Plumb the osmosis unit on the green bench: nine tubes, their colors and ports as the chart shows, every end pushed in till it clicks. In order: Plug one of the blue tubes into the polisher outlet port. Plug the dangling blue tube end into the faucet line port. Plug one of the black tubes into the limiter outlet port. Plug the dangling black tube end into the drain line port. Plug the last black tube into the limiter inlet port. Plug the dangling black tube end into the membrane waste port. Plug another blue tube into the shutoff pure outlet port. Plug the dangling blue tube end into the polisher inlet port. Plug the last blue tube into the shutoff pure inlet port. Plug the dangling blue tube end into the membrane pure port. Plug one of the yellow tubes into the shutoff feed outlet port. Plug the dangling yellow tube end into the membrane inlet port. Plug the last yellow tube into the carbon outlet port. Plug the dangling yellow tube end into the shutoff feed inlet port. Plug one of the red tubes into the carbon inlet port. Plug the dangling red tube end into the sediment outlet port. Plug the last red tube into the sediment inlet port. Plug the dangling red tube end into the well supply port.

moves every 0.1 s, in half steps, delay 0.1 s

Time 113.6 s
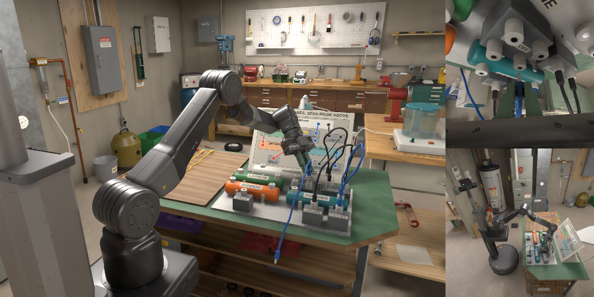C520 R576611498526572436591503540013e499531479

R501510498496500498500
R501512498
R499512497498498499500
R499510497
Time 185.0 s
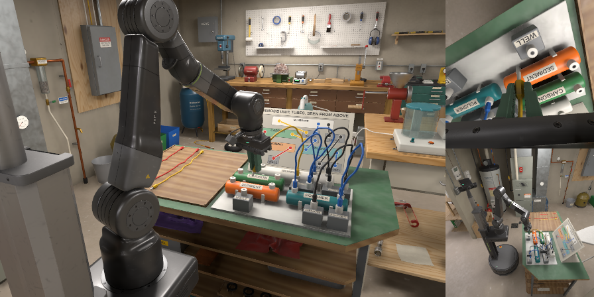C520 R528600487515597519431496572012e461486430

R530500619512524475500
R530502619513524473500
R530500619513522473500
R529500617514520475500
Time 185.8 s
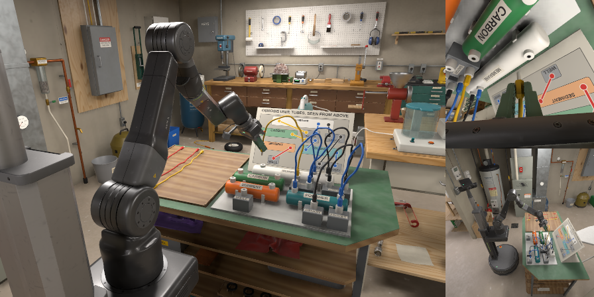C520 R540602537554581523458503591012e467499461

R506536522
R503536504501500498500
R502526496
R499516497
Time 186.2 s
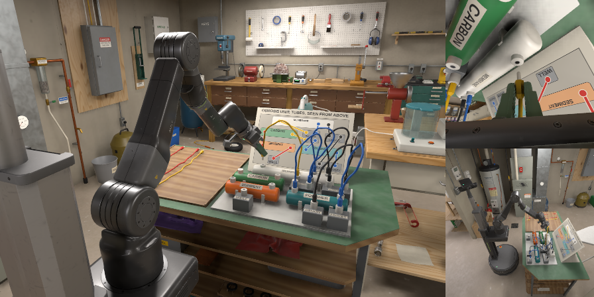C520 R542609542558578524460502591012e470505469

hold
R499502497
hold
hold
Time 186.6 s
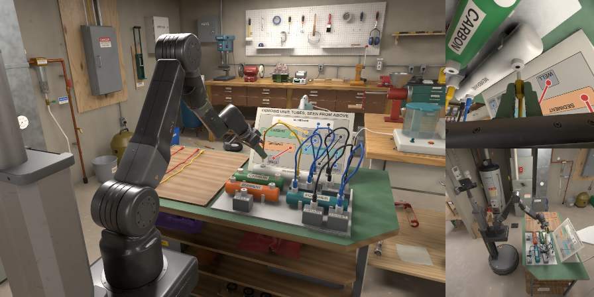C520 R542611542558578524459502591012e471506470

hold
hold
R499496497
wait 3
R499504497500502500500
R499510497503502499500
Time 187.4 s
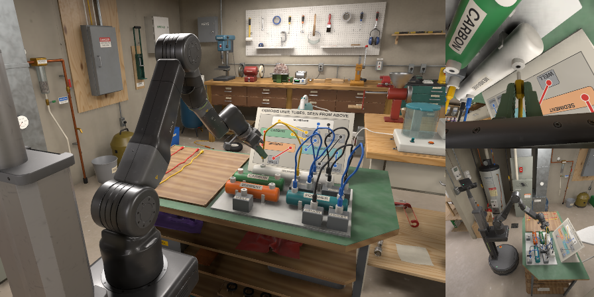C520 R542611541558578524460502591012e471506469

R499512497503502499500
R499512497
R498510499
R498508499
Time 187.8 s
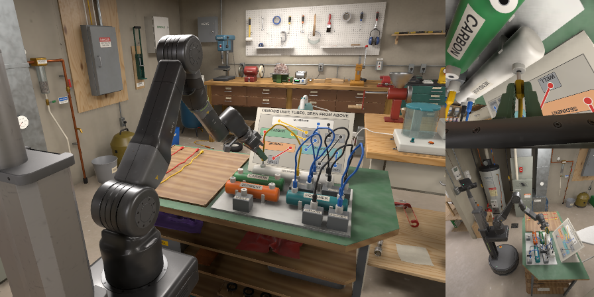C520 R542614541558578524461501592012e472507470

R499504497
hold
hold
R499506497
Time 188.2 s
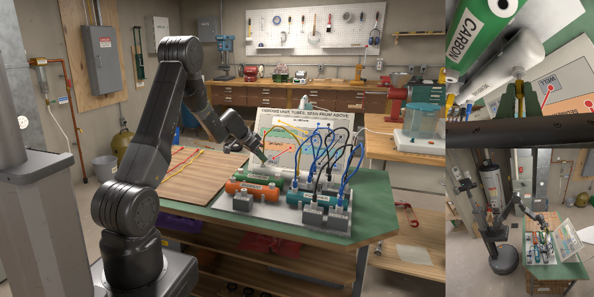C520 R542615541558578524461501592012e472507471

R499512497
R499514497
R499514497
R499518497
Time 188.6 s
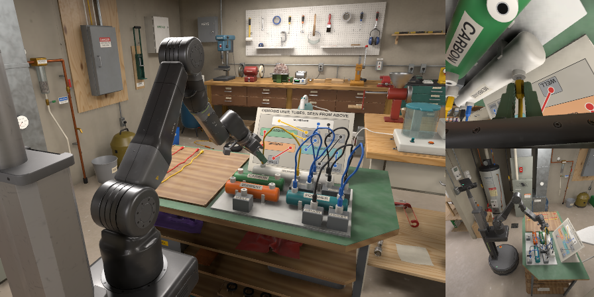C520 R542617541559577524461501592012e473508472

R499520497
hold
R499512497
hold
hold
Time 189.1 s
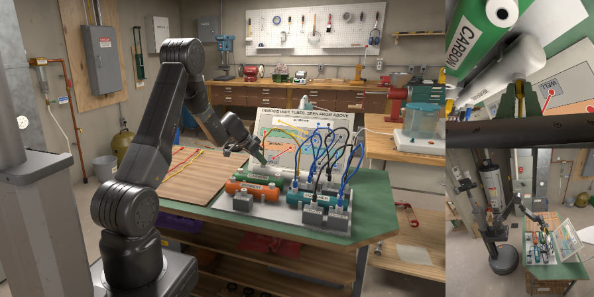C520 R542618541559577524461501592012e473509472

R499506497
R499502497499500502514
R499500497
hold
hold
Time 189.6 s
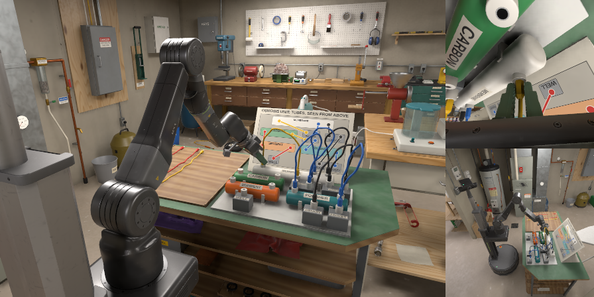C520 R542618541559577524461501592022e473509472

hold
hold
R495492497
R488484493
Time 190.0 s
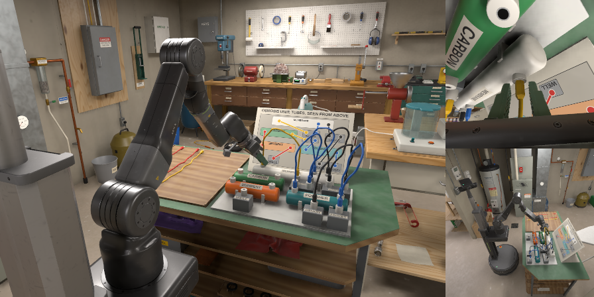C520 R542618541558578524461501592026e473509472

R476470489
R465460485497500501495
R447464476493498505500
R432472467486496508500
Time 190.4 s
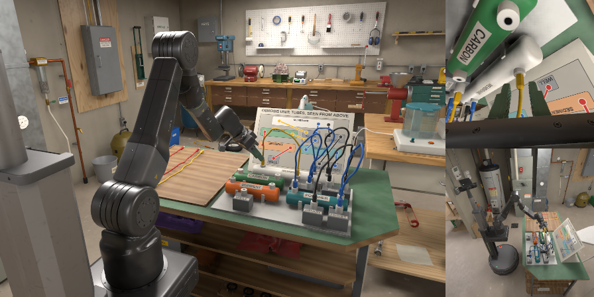C520 R535612539558578523461502592026e469504468

R412482461478494515500
R396496456470492522500
R383504463462488527500
R376506473458486531500
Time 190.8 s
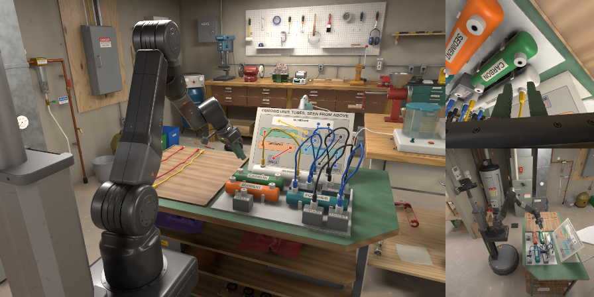C520 R515609530546588511455513588021e459498462

R371504481456484538500
R367502488455482539500
R367504493456482542500
R368508496459482546500
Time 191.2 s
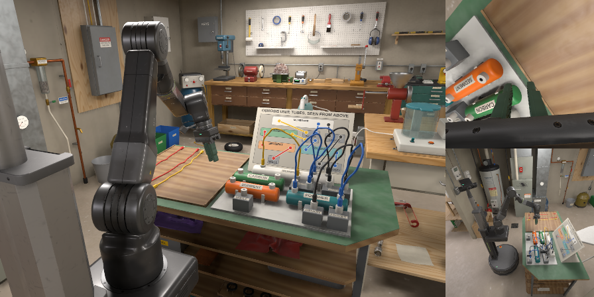C520 R487610527521597485438525575021e451498464

R371518502461482547500
R376528509462482548500
R379540516464482549500
R384546520467484548500
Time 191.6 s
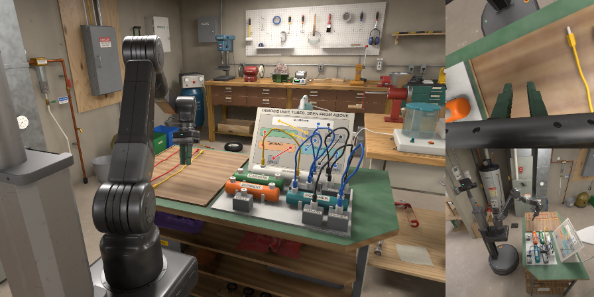C520 R462613528496592461423522560021e445507477

R393544521470488545500
R408538518475490541500
R434528512483492532500
R462516507489496519500
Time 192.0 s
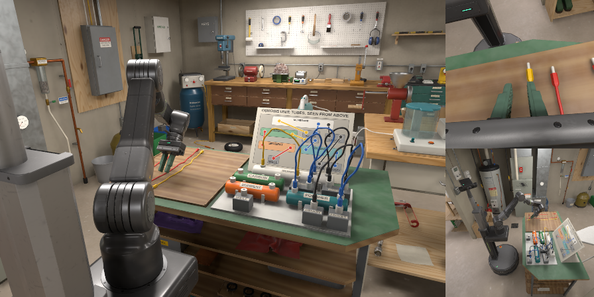C520 R437624533471574439412504547021e441523493

R483506502495500509500
hold
hold
hold
hold
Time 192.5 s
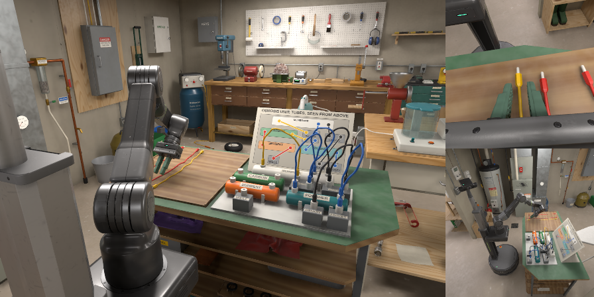C520 R433625534467570436411501546021e440528497

hold
R504500497
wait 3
R498506492
R496514486
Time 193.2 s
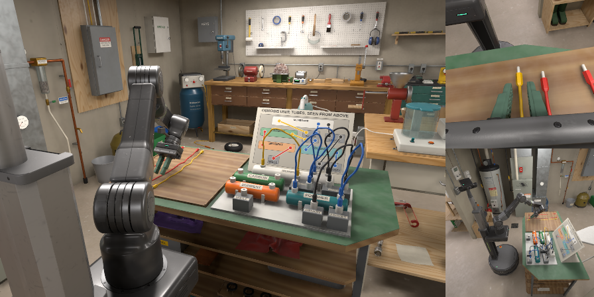C520 R434625534467570436411500546021e440528497

R493520480
R490526476
R488528475
R490528476
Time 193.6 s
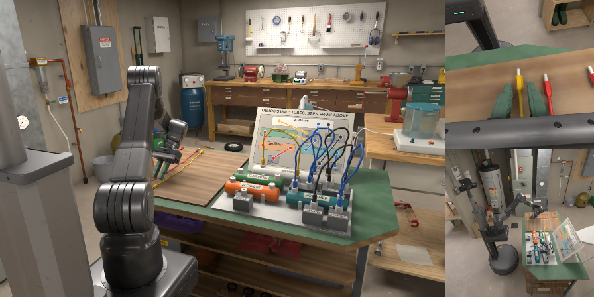C520 R432630530467570436411500546021e439528497

R493522480
R495516484
hold
R500502496
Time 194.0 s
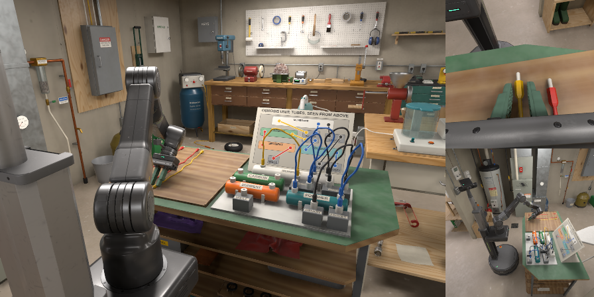C520 R430635526467570436411501546021e438529497

R501500498500498500479
hold
hold
hold
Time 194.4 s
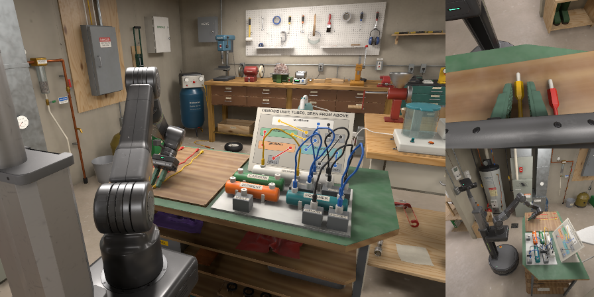C520 R430636526468570436411500545021e437529497

hold
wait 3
R500492496504500500500
R500482496509500500500
R503464495514502499500
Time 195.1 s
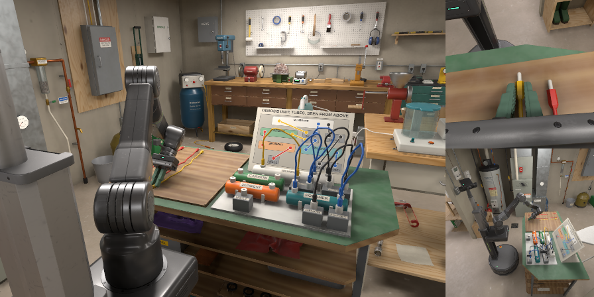C520 R430635526468571437411499545013e437528497

R506448494519504494500
R513430489523512483500
R519416483523520471500
R527402476521530461500
